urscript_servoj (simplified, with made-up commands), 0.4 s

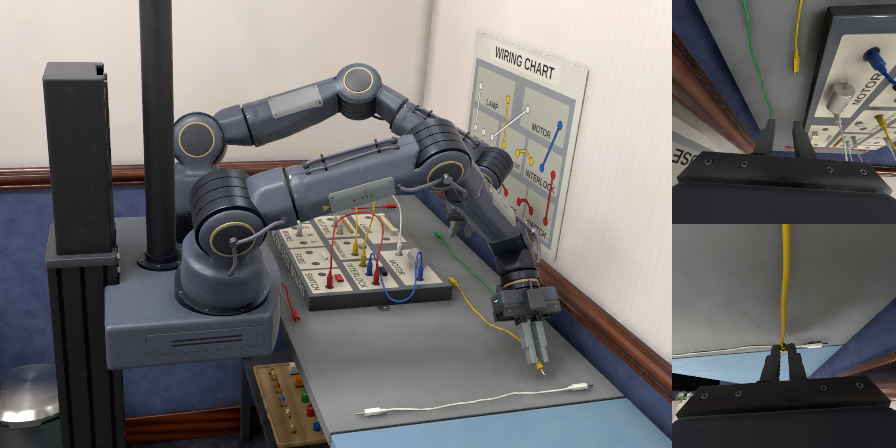R joints 0 72 6 64 -74 76 -45, 600 -282 38, 0 -67 -74, 100 0 0, 11. L joints -10 74 24 53 -74 91 -50, 618 114 116, 6 57 -82, -99 11 0, 24. Torso joints 535. Base. Camera -102 -1333 750, 27 89 -37, 96 -27 6
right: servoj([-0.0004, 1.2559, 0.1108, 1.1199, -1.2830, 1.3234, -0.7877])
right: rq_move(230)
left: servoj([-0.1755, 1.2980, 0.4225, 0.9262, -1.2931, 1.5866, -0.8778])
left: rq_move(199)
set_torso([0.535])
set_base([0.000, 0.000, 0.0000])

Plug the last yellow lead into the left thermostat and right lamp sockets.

right: servoj([0.1348, 1.1325, 0.2614, 1.1855, -1.1679, 1.2023, -0.9153])
right: rq_move(255)
left: servoj([-0.2148, 1.3355, 0.4014, 0.9114, -1.3092, 1.6020, -0.8553])
set_torso([0.534])
set_base([0.000, 0.000, -0.0003])
